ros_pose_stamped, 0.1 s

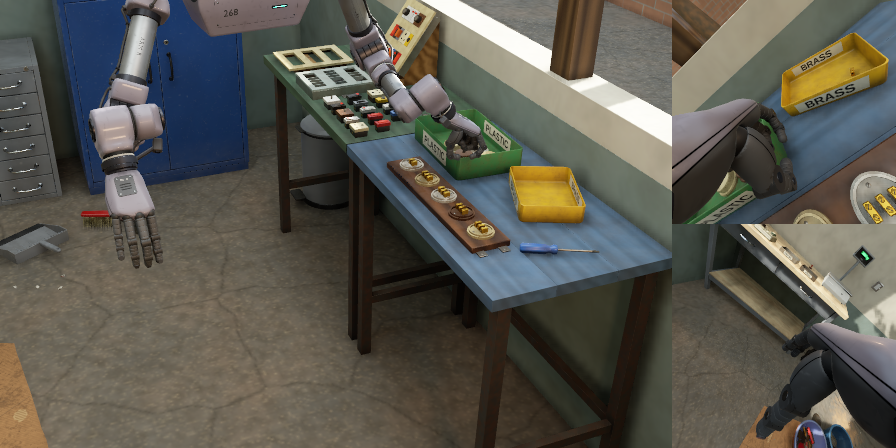R 592 -425 998, 0 0 -100, 100 0 0, 96, tips 15 -12 123, 26 105 124, 5 106 125, -16 106 122, -40 102 103. L 279 485 843, 0 0 -100, -12 -99 0, 12, tips 16 -28 108, 23 -66 110, 5 -43 74, -11 -40 66, -27 -38 60. Base. Camera 1955 -669 1820, -78 36 -50, 42 91 0
right_pose: {position: {x: 0.5917, y: -0.4246, z: 0.9979}, orientation: {x: -0.707, y: -0.707, z: 0.000, w: 0.000}}
right_gripper: {position: 0.0960}
right_thumb: {thumb_x: 0.0150, thumb_y: -0.0121, thumb_z: 0.1231}
right_index: {index_x: 0.0259, index_y: 0.1054, index_z: 0.1244}
right_middle: {middle_x: 0.0050, middle_y: 0.1063, middle_z: 0.1253}
right_ring: {ring_x: -0.0161, ring_y: 0.1062, ring_z: 0.1217}
right_little: {little_x: -0.0397, little_y: 0.1020, little_z: 0.1032}
left_pose: {position: {x: 0.2787, y: 0.4851, z: 0.8427}, orientation: {x: -0.998, y: 0.062, z: -0.001, w: 0.001}}
left_gripper: {position: 0.0118}
left_thumb: {thumb_x: 0.0156, thumb_y: -0.0277, thumb_z: 0.1082}
left_index: {index_x: 0.0226, index_y: -0.0655, index_z: 0.1098}
left_middle: {middle_x: 0.0050, middle_y: -0.0433, middle_z: 0.0743}
left_ring: {ring_x: -0.0113, ring_y: -0.0401, ring_z: 0.0656}
left_little: {little_x: -0.0271, little_y: -0.0380, little_z: 0.0596}
base: {forward: 0.0000, left: 0.0000, turn_left: 0.000}

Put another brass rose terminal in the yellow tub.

right_pose: {position: {x: 0.5919, y: -0.4247, z: 0.9980}, orientation: {x: -0.707, y: -0.707, z: 0.000, w: 0.000}}
left_pose: {position: {x: 0.2238, y: 0.4546, z: 0.8405}, orientation: {x: -1.000, y: 0.029, z: 0.002, w: -0.002}}
left_gripper: {position: 0.0122}
left_thumb: {thumb_x: 0.0155, thumb_y: -0.0269, thumb_z: 0.1082}
left_index: {index_x: 0.0227, index_y: -0.0655, index_z: 0.1098}
left_middle: {middle_x: 0.0050, middle_y: -0.0430, middle_z: 0.0742}
left_ring: {ring_x: -0.0114, ring_y: -0.0400, ring_z: 0.0657}
left_little: {little_x: -0.0274, little_y: -0.0381, little_z: 0.0591}
base: {forward: 0.0000, left: 0.0001, turn_left: 0.000}
